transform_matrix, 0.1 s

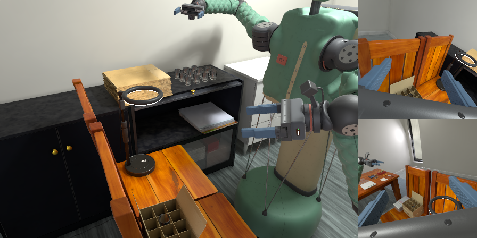R 463 -407 1254, 74 66 -7, 67 -74 10, 110. L 764 393 1128, 64 -73 -25, -74 -67 7, 92. Camera 1193 804 1454, -43 -76 -49, -87 49 0
right matrix: -0.017 0.668 0.744 0.463 0.124 -0.737 0.665 -0.407 0.992 0.103 -0.071 1.254; gripper: 0.110
left matrix: 0.217 -0.737 0.640 0.764 -0.138 -0.672 -0.727 0.393 0.966 0.069 -0.248 1.128; gripper: 0.092

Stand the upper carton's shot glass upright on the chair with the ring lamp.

right matrix: -0.018 0.668 0.744 0.463 0.125 -0.737 0.665 -0.407 0.992 0.104 -0.070 1.255
left matrix: 0.303 -0.701 0.646 0.776 -0.191 -0.709 -0.679 0.362 0.933 0.083 -0.349 1.083; gripper: 0.088
